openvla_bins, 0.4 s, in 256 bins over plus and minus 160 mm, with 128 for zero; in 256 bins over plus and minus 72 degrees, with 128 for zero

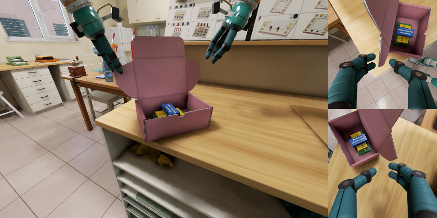R 172 -181 429, -38 75 55, 6 -57 82, 26, tips 0 -22 145, 12 22 146, -12 21 146. L -145 -130 380, 33 70 63, 49 44 -75, 30, tips 0 24 145, 12 -23 147, -12 -23 147. Base. Head -13 28. Camera 1068, 0 -88 -47

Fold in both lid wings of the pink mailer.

102 132 158 134 112 123 60 128 128 128 128 128 128 128 128 128 132 136 136 128 128 128 61 128 128 128 128 128 128 128 128 128 128 128 128 128 128
